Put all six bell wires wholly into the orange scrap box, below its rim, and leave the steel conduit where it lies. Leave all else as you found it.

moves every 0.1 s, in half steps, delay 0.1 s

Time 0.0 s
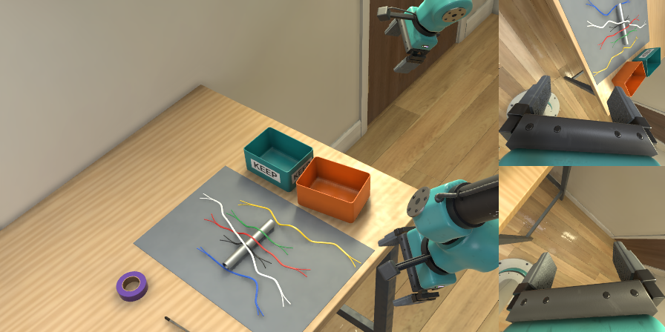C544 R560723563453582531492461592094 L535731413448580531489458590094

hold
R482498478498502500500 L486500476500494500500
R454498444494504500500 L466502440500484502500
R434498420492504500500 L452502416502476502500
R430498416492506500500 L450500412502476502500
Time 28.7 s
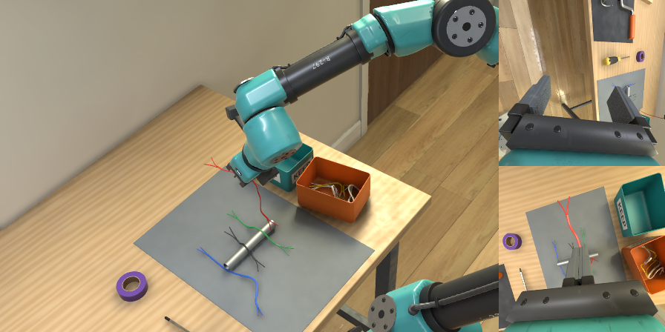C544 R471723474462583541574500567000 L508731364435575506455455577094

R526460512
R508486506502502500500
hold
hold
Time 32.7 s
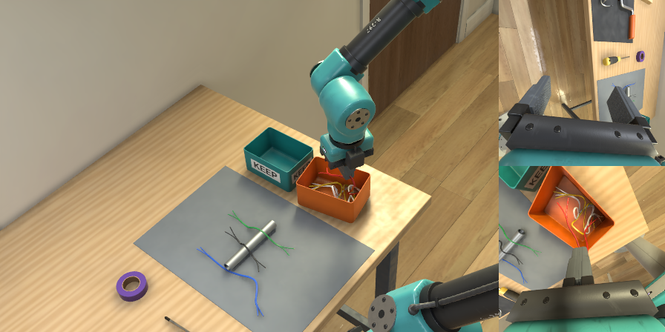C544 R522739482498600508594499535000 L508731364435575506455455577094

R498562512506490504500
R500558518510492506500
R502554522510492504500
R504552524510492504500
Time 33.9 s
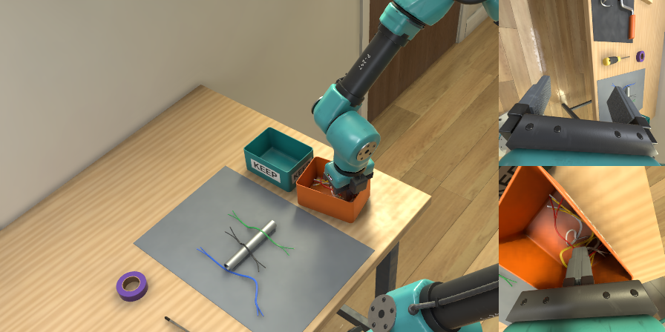C544 R522763490491598518589500545000 L508731364435575506455455577094

hold
R500500500500500500500
hold
hold
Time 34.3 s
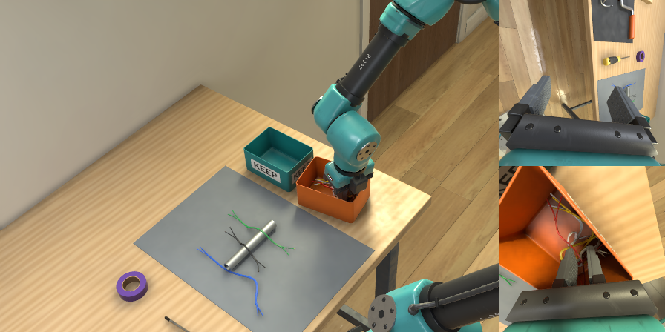C544 R522763490491598518589500546023 L508731364435575506455455577094

hold
hold
hold
R500464500
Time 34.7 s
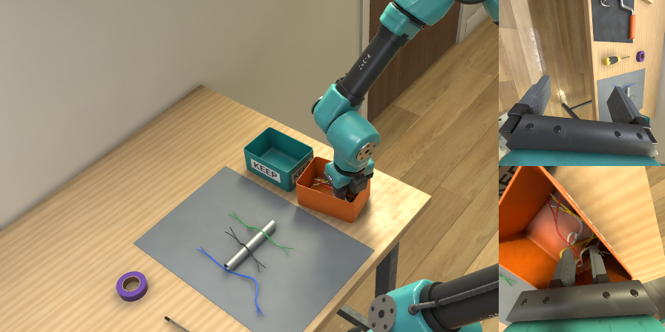C544 R522763490491598518589500546026 L508731364435575506455455577094

R498430498
R492420492500498500500
R480432480500496500500
R454456458500490500500
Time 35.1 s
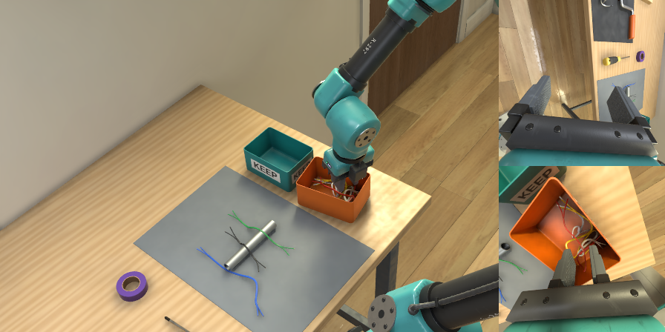C544 R521752490491598518589500546026 L508731364435575506455455577094

R432486434500484500503
R422504424500480500500
R420506422500480500504
R422510422500482500500
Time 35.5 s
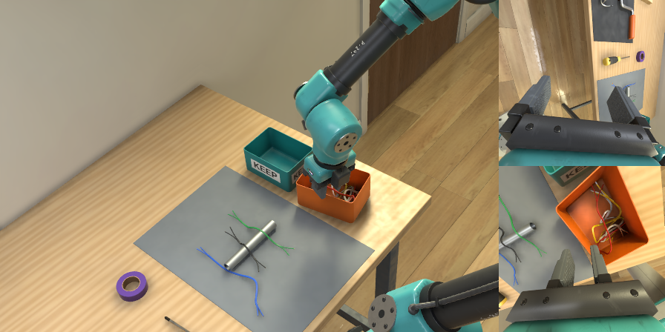C544 R509746477489598517583500556029 L508731364435575506455455577094

R420514422500482502500
R422516424500482502500
R422518424500482502503
R422522424500480502500
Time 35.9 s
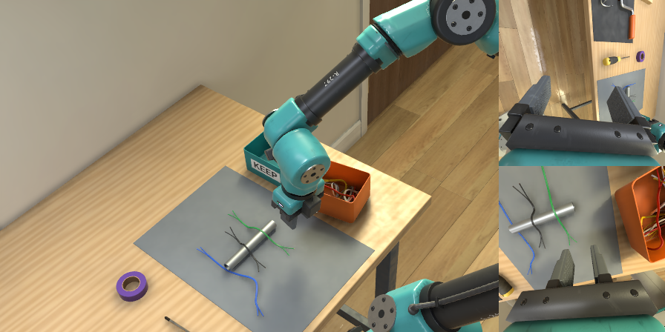C544 R492749460487598515575499567030 L508731364435575506455455577094

R422526424500480502500
R422526426500482502500
R428524430500484502500
R456516456500488502500
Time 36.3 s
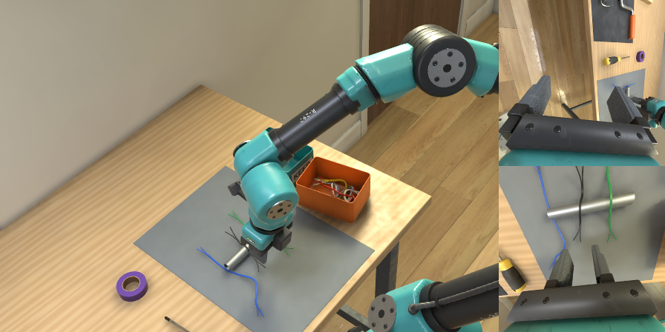C544 R475753443485598513565500576033 L508731364435575506455455577094

R484506486
hold
R500502500
R498506502500500500491
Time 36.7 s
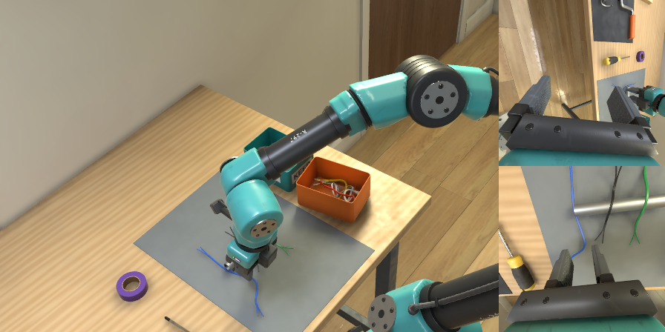C544 R470755437484598512560500580033 L508731364435575506455455577094

R490528508498496496500
R480552512494494492491
R480556512494494492500
R488546508496494496500
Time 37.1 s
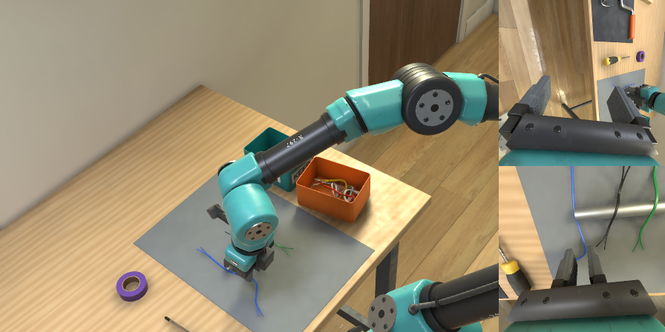C544 R467761439486599510559500581020 L508731364435575506455455577094

R494532504
R498526502
R500512500
hold
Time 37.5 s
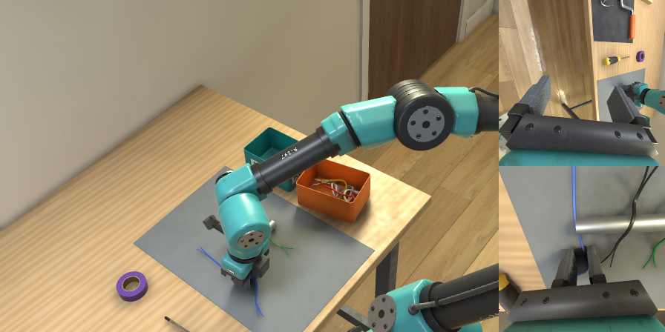C544 R466769440488599508556500583019 L508731364435575506455455577094

R500506500500500498480
hold
hold
hold
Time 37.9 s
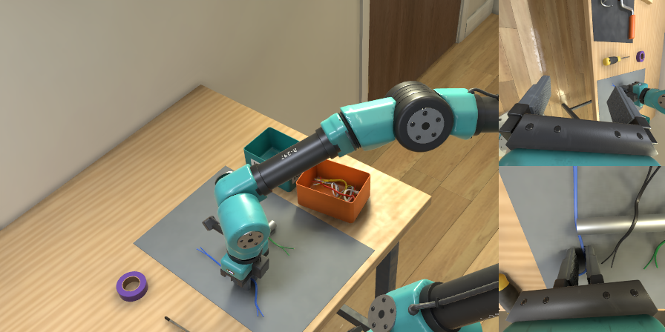C544 R465769439488599508556500583011 L508731364435575506455455577094

L500500500
hold
hold
hold
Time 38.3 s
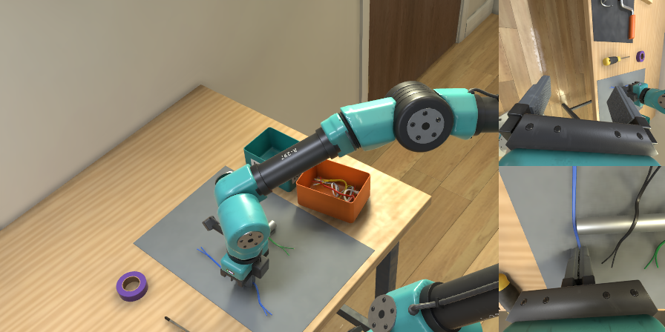C544 R465769439488599507557500583000 L508731364435575506455455577094

hold
hold
R496486494
R492466488
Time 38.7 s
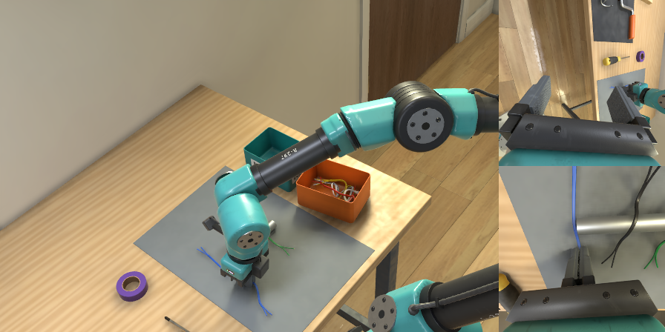C544 R465769440489599508557500582000 L508731364435575506455455577094

R494446488502500502500
R498438498504500504500
R506426510506500508500
R516418522506498510500
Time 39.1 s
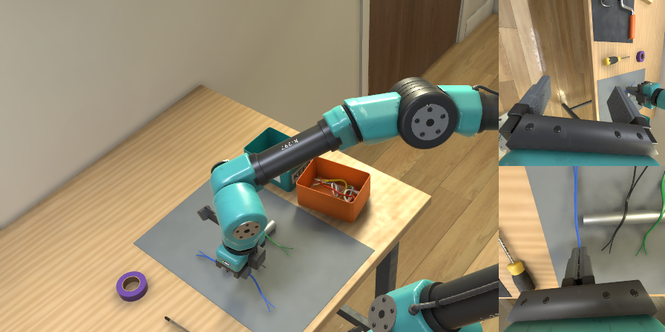C544 R465757438487599510556500583000 L508731364435575506455455577094

R522416528506498510500
R524422530508500510500
R526422534508500512500
R530426538508498512500
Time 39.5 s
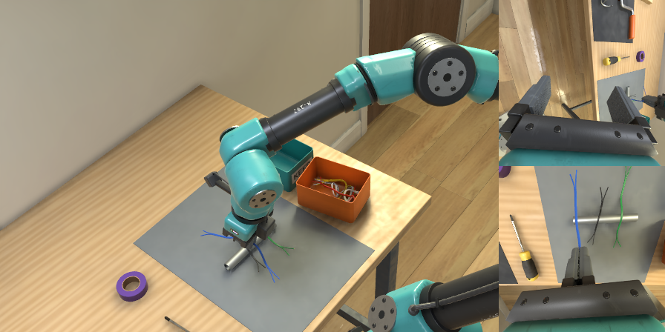C544 R469739444478596515556500583000 L508731364435575506455455577094

R534428540510498512500
R536436540510498512500
R522460526506500508500
hold
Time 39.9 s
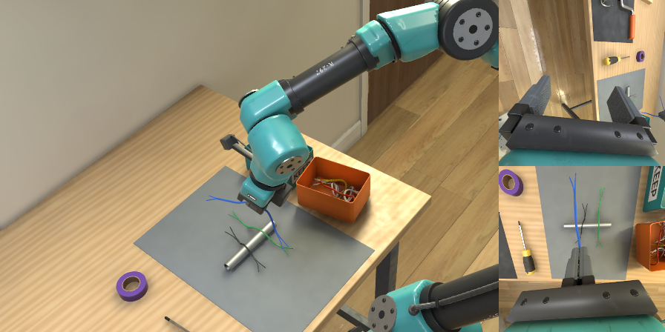C544 R476725453469593520555500584000 L508731364435575506455455577094

hold
R500500500
hold
hold
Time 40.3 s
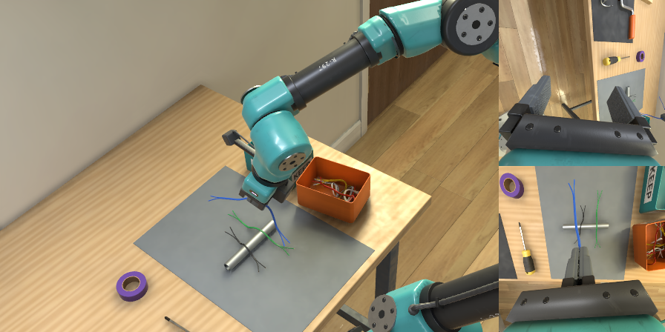C544 R477725453469593521555500584000 L508731364435575506455455577094

R500500500
hold
R508500502500498500500
R540502516498496498500
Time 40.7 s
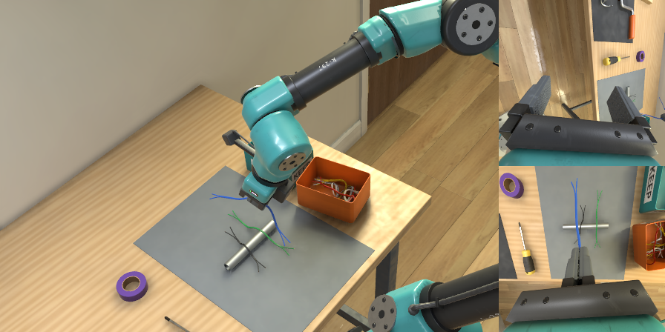C544 R477725453469593520555500584000 L508731364435575506455455577094

R576504530496496496500
R592506536496494496500
R596506536496492496500
R596506538496494496500
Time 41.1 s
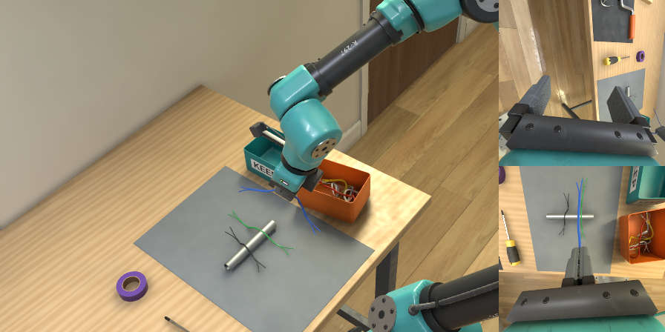C544 R493726459470594517551501586000 L508731364435575506455455577094

R596506538494494494500
R596506536494494494500
R596506536496494494500
R596506536496494494500
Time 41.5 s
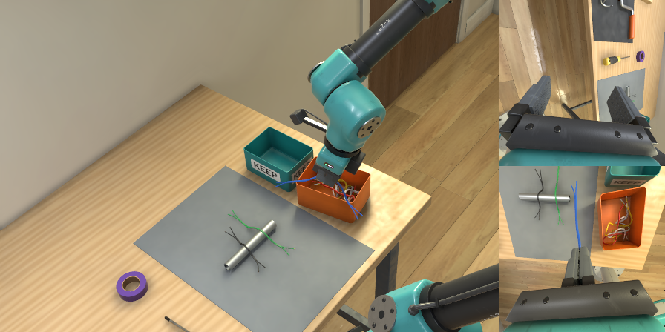C544 R513727468472595512547502588000 L508731364435575506455455577094

R596506536494494494500
R594508538494494494500
R588514538496492494500
R558536536
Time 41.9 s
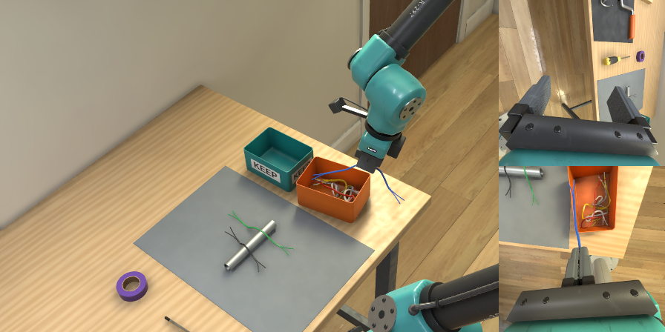C544 R534729476475597508543504590000 L508731364435575506455455577094

R526558532498498498500
R498572526
R480570524
R462552528502500502500
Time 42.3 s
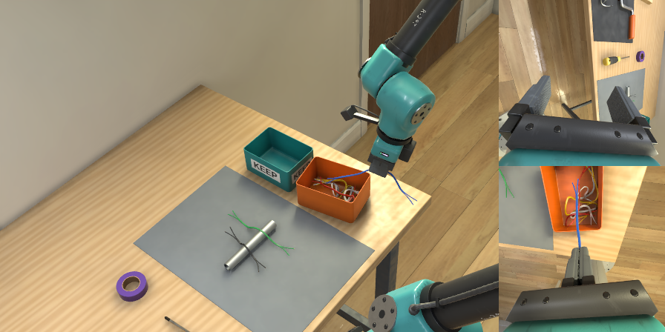C544 R538742483476597506542504591000 L508731364435575506455455577094

R452528536504500504500
R442500538504502508500
R438478540506502510500
R438466540506502510500
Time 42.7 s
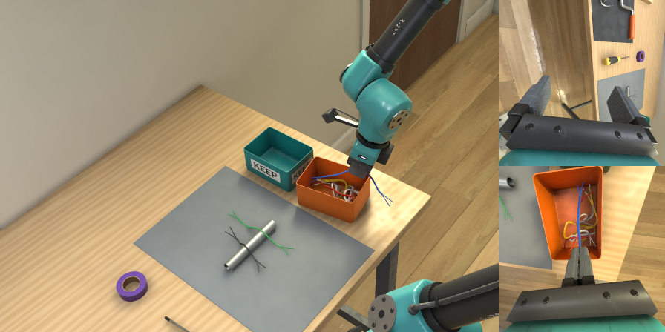C544 R527746490473596509542504591000 L508731364435575506455455577094

R438466540506504510500
R436468542508504510500
R438474536506502510500
R454502508502502502500
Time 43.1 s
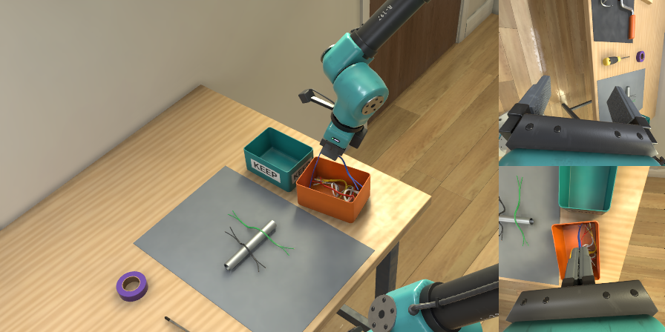C544 R513739499466593514544503590000 L508731364435575506455455577094

R472534478498504494500
R486552460496504490500
R496556458494502488500
R506558466492502486500
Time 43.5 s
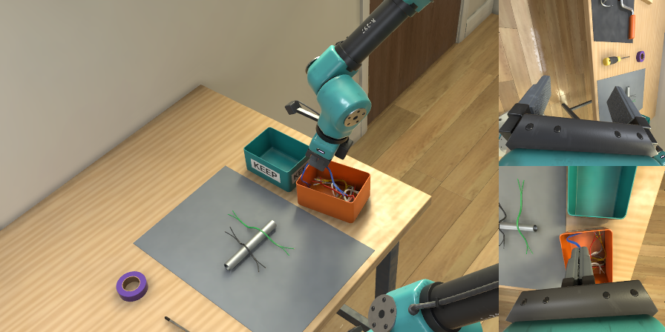C544 R507746494471595513546502589000 L508731364435575506455455577094

R516558478490502482500
R526554492490502480500
R532550504490502478500
R536548508488502478500
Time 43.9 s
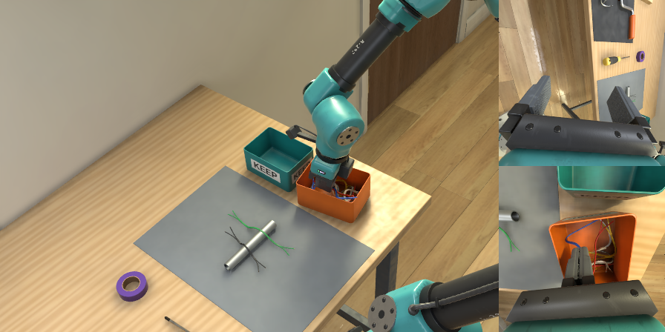C544 R512758491484599507548501588000 L508731364435575506455455577094

R532544508488502480500
R520526504494502488500
hold
hold
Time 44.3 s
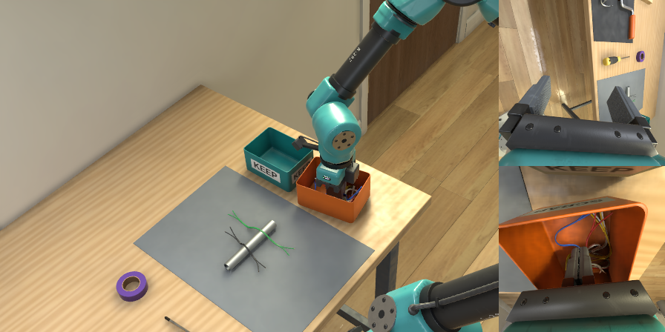C544 R517765492496600501549501587000 L508731364435575506455455577094

R500500500
hold
R500500500500500500526
hold
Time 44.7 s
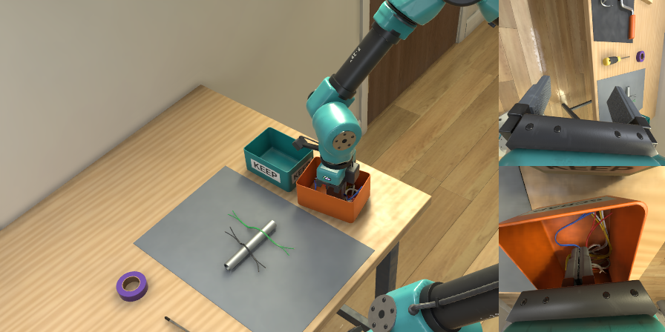C544 R517765492496600501549501587003 L508731364435575506455455577094

hold
hold
hold
hold
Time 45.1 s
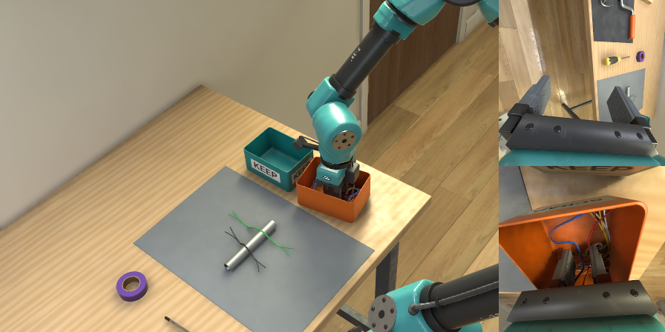C544 R517765492496600501549501587026 L508731364435575506455455577094

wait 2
R500470500
R500438500
R498422500
R492428498
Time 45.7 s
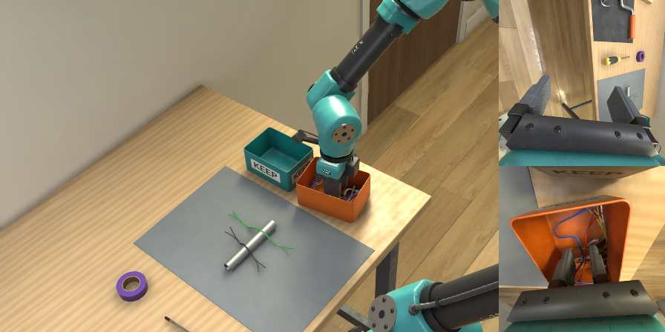C544 R517757492496600501549501587026 L508731364435575506455455577094

R470444488506504508500
R444464476512506516503
R422484466516508522500
R410498462518510524503
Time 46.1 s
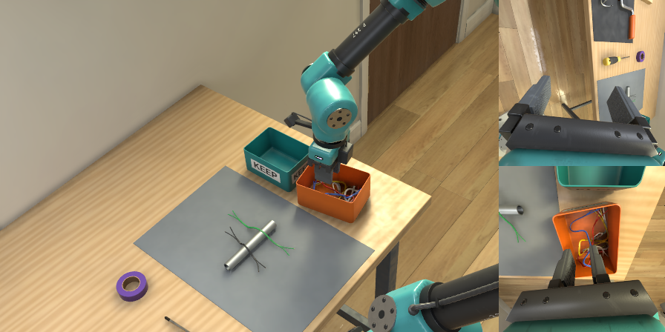C544 R511746489490599506551500586027 L508731364435575506455455577094

R408508460518510524500
R410514462518510524500
R410518464520510526500
R412520464522512528503
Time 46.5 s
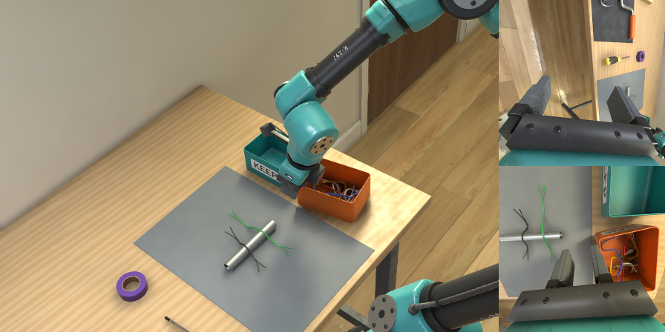C544 R491747481474595519558499582030 L508731364435575506455455577094

R412524462522512528500
R418524464520510526500
R448516478512506516500
hold
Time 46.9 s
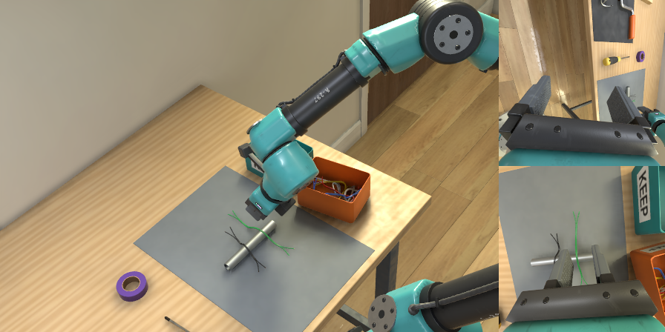C544 R473752473459584535564499576033 L508731364435575506455455577094

hold
hold
hold
hold
R492530506500504502490
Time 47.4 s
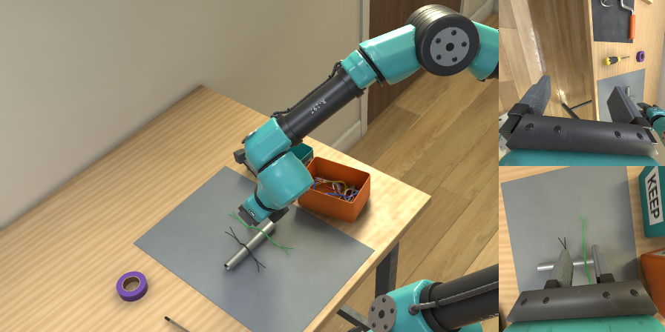C544 R470752472457582537565500576033 L508731364435575506455455577094

R484556512500506502486
R486556512500506500500
R492540508
R498530502
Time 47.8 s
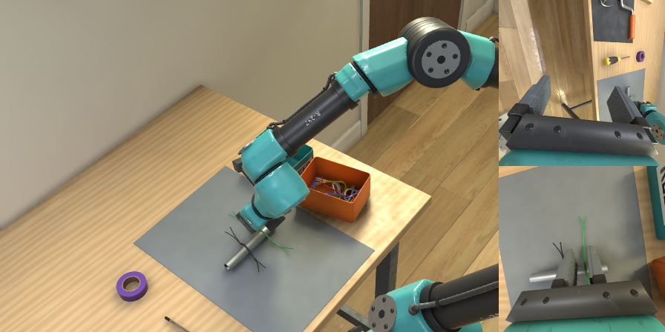C544 R468761473458582539568500574019 L508731364435575506455455577094

R500524500
R500512500
hold
R500500500
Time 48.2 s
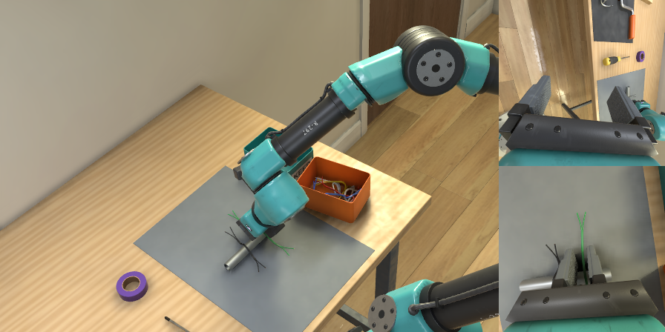C544 R468766474458582539568500573019 L508731364435575506455455577094

R500500500500500500480
hold
hold
hold
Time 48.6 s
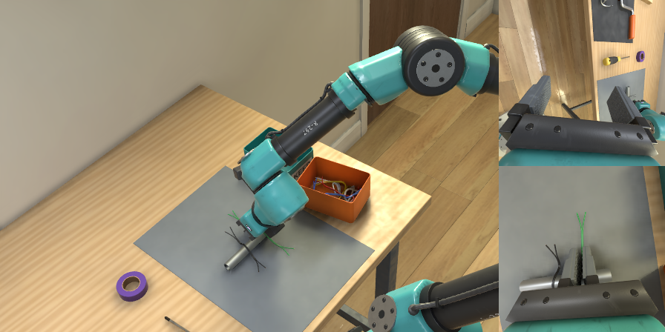C544 R468766474458582539568500573003 L508731364435575506455455577094

hold
hold
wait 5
R500482500
R500464500
